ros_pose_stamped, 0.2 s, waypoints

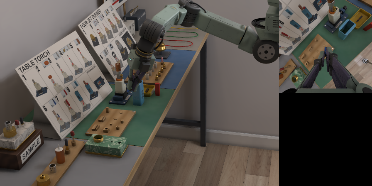R 661 414 135, 40 -6 -91, -67 -70 -24, 5. Base. Camera 14 1856 877, 35 -82 -44, -93 -37 -6
pose: {position: {x: 0.6614, y: 0.4139, z: 0.1351}, orientation: {x: -0.901, y: 0.381, z: -0.200, w: 0.050}}
gripper: {position: 0.0045}
base: {forward: 0.0000, left: 0.0000, turn_left: 0.000}

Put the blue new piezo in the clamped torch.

pose: {position: {x: 0.6698, y: 0.3970, z: 0.1471}, orientation: {x: -0.889, y: 0.430, z: -0.143, w: 0.068}}
gripper: {position: 0.0001}
base: {forward: -0.0001, left: 0.0000, turn_left: 0.000}
